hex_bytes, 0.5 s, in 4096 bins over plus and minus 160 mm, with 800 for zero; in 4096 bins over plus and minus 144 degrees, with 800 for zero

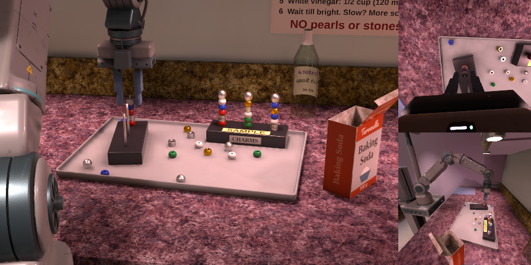R -152 400 1143, 0 100 -1, 99 0 -11, 27. Base. Camera 494, 0 39 92, 100 1 0

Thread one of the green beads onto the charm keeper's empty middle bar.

6849AB69D8007FF807C01800800800
